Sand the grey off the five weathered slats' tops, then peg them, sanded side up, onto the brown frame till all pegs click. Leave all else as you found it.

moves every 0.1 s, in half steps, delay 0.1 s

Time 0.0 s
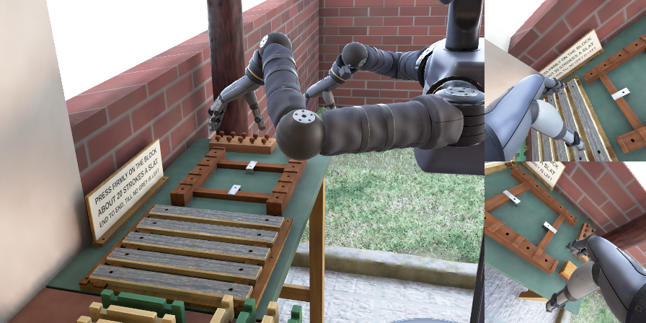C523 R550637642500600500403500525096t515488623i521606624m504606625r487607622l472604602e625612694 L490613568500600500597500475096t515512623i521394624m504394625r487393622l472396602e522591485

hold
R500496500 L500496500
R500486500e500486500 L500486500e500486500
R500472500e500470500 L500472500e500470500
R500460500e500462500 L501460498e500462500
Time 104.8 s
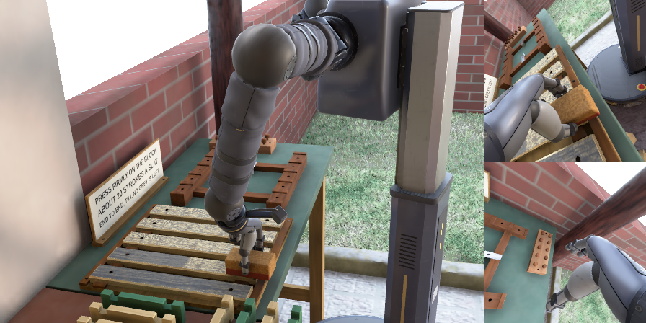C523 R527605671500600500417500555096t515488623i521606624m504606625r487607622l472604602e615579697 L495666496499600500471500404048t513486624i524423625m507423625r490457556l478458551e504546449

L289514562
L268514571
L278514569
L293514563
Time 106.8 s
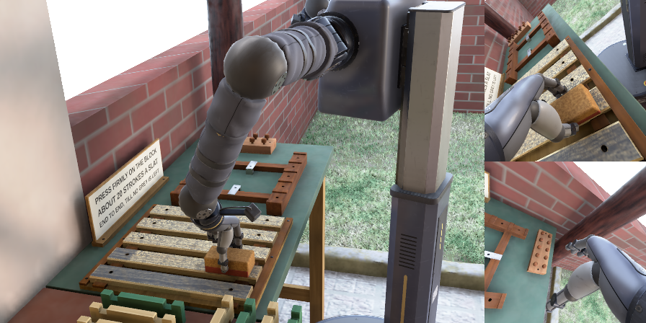C523 R527604671500600500417500555096t515488623i521606624m504606625r487607622l472604602e615579697 L477666501500600500471500404048t515486624i524423625m507423625r490457556l478458551e500550450

L275514569
L293514563
L321514556
L349516548
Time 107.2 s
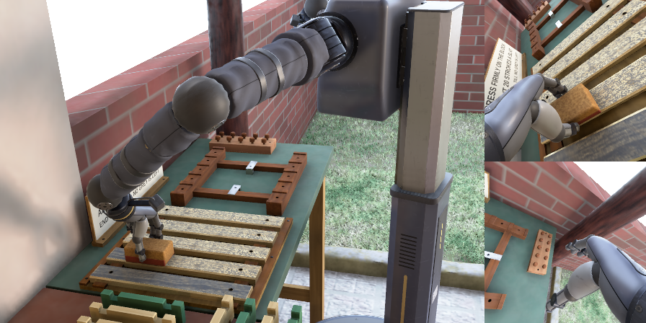C523 R527605671500600500417500555096t515488623i521606624m504606625r487607622l472604602e615579697 L432666515500600500470500404048t516486624i524423625m507423625r490457556l478458551e478568463

L403516532
L508514499
L593514470
L651514449
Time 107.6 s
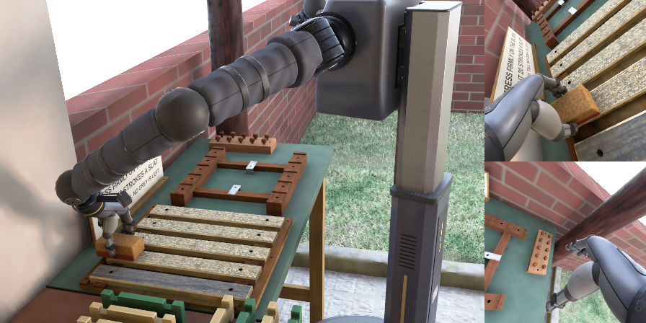C523 R526605672500600500417500555096t515488623i521606624m504606625r487607622l472604602e615579697 L421666519500600500471500404048t513486624i524423625m507423625r490457556l478458551e469575474

L686514439
Re500500500 L705512435e593420427
L722512431e595420443
L724512433e589428459
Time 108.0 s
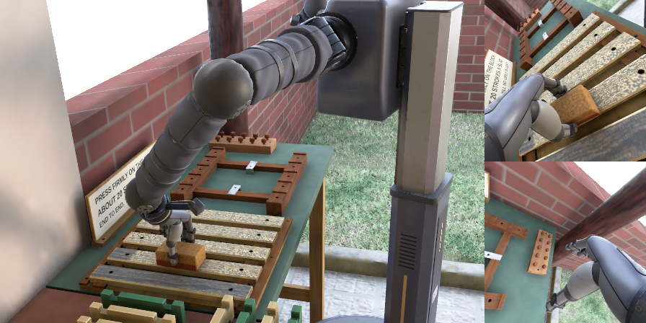C523 R527605672500600500417500555096t515488623i521606624m504606625r487607622l472604602e615579697 L462666506499600500471500404048t512486624i524424625m507423625r490457556l478458551e488559455

L704510437e576446474
L628510460
L485510502
L361512540
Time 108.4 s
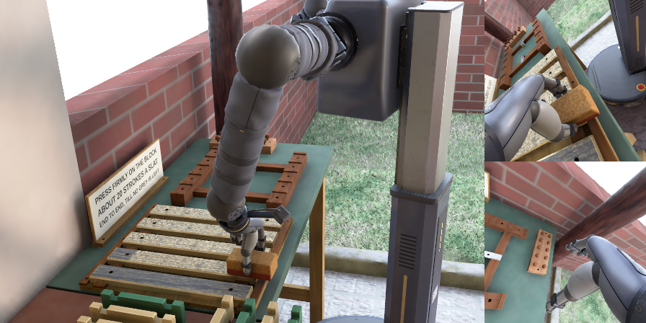C523 R527605671500600500417500555096t515488623i521606624m504606625r487607622l472604602e615579697 L495666496499600500471500404048t513486624i524423625m507423625r490457556l478458551e505546448

L289512562
L268514571
L278514569
L293514563
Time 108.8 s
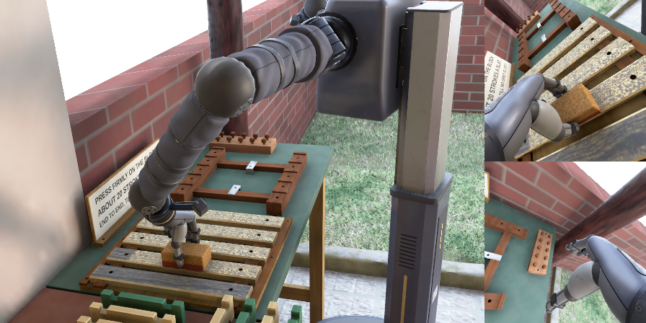C523 R527605672500600500417500555096t515488623i521606624m504606625r487607622l472604602e615579697 L452666509500600500470500404048t516486624i524423625m507423625r490457556l478458551e489558455

L321514556
L349516548
L404516530
L508514499
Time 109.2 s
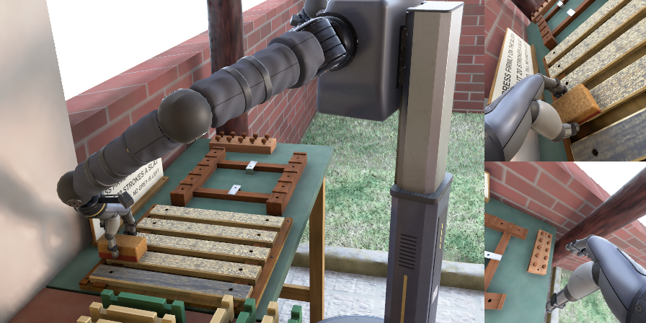C523 R527605672500600500417500555096t515488623i521606624m504606625r487607622l472604602e615579697 L417666520500600500471501404048t516486624i524423625m507423625r490457556l478458551e469575473

L593514470
L650514450
L685512441
Re500498500 L705512435t508455485e590418430
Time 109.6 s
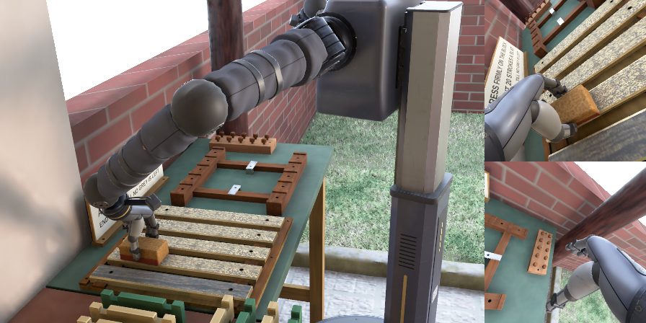C523 R527605671500600500417500555096t515488623i521606624m504606625r487607622l472604602e615579697 L439666513499600500471500404048t513486624i524424625m507423625r490457556l478458551e477569464

L721512433
L724510433
L703510436
L618510462
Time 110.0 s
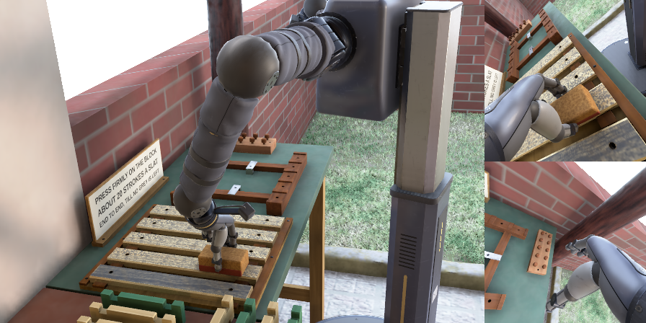C523 R527605672500600500417500555096t515488623i521606624m504606625r487607622l472604602e615579697 L486666499499600500471500404048t514486624i524423625m507423625r490457556l478458551e498550450

L458510511
L329512550
L275514569
L303512561
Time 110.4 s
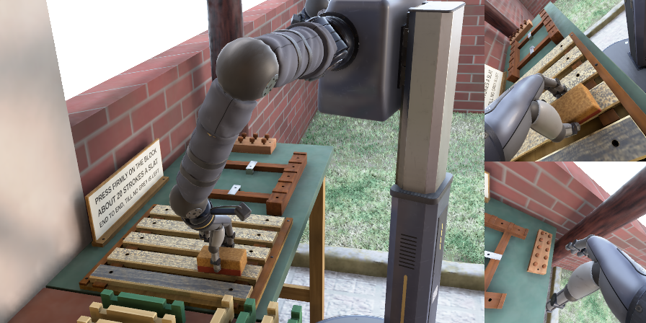C523 R527604671500600500417500555096t515488623i521606624m504606625r487607622l472604602e615579697 L472666502500600500471500404048t518486624i524423625m507424625r490457556l478458551e497551451

L392510536
L467512511
hold
hold
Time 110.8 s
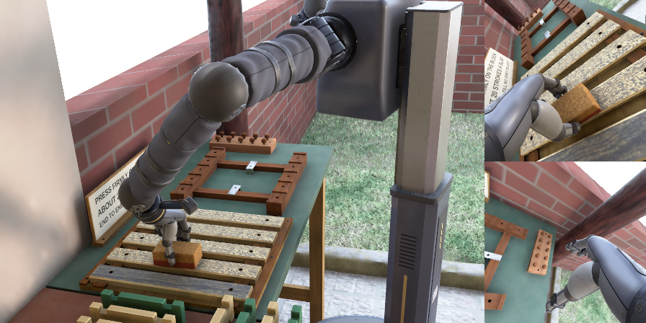C523 R527605672500600500417500555096t515488623i521606624m504606625r487607622l472604602e615579697 L453666509500600500471500404048t518486624i524423625m507424625r490457556l478458551e486561456

L415514524
L342514547
L332516552
L354516545e421562593
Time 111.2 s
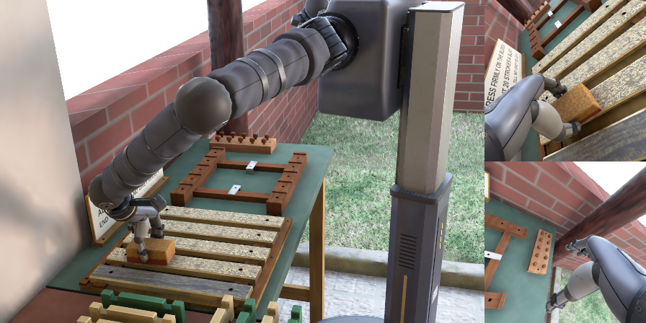C523 R527605671500600500417500555096t515488623i521606624m504606625r487607622l472604602e615579697 L432666515500600500471500404048t519486624i524423625m507424625r490457556l478458551e478568463

L390516534e439546585
L485516505e490508515
L576514476
L637514455
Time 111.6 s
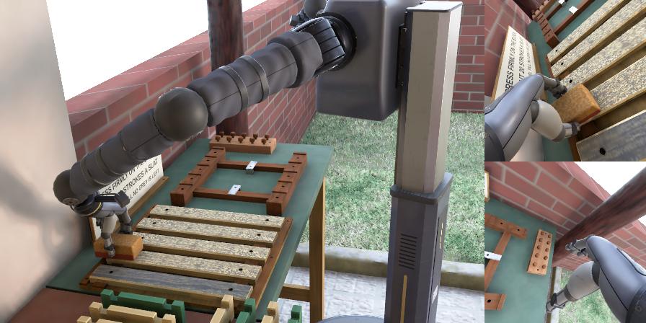C523 R526605672500600500417500555096t515488623i521606624m504606625r487607622l472604602e615579697 L420666519500600500471500404048t517486624i524423625m507424625r490457556l478458551e468575475

L675514443t503455485
L699512437
L717512432
L726512430e591420454
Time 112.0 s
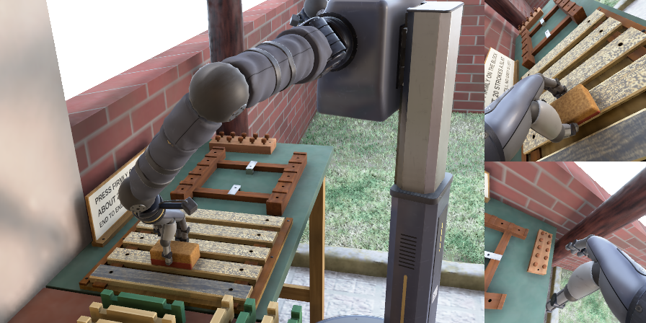C523 R527605671500600500417500555096t515488623i521606624m504606625r487607622l472604602e615579697 L458666507499600500471500404048t514486624i524423625m507423625r490457556l478458551e486561456

Re498506499 L711510435e580440469
L663510451e564466479
L530510489e512504495
L393512531
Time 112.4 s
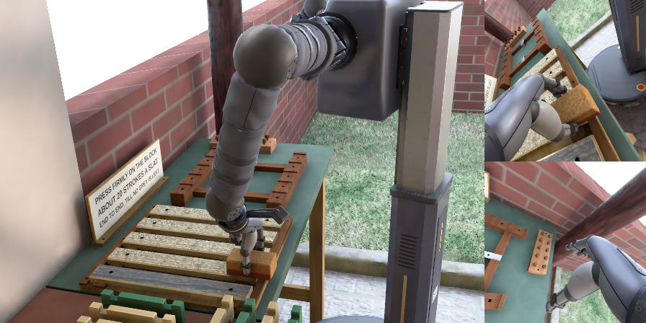C523 R527605672500600500417500555096t515488623i521606624m504606625r487607622l472604602e614579697 L496666495499600500471500404048t514486624i524423625m507423625r490457556l478458551e505546448

L303512558
L266514569
L272514569
L287514564
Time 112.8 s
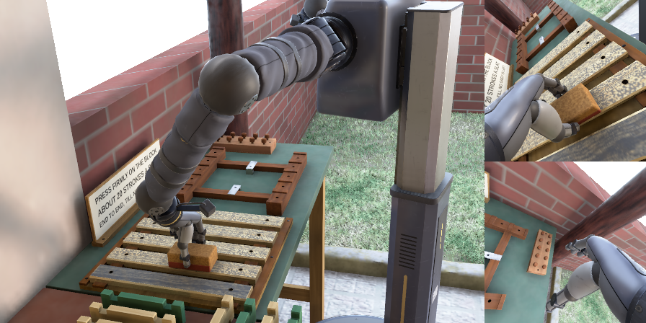C523 R527605672500600500417500555096t515488623i521606624m504606625r487607622l472604602e614579697 L456666508500600500470500404048t516486624i524423625m507423625r490457556l478458551e490557454

L314514558
L342516550e414568598
L378516539e434550591
L474514509
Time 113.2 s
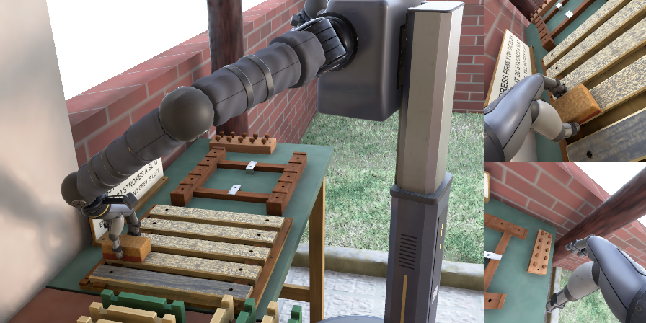C523 R527605672500600500417500555096t515488623i521606624m504606625r487607622l472604602e614579697 L419666519500600500471501404048t517486624i524423625m507423625r490457556l478458551e470574472

L574514477
L639514454
L678514443
L699512437
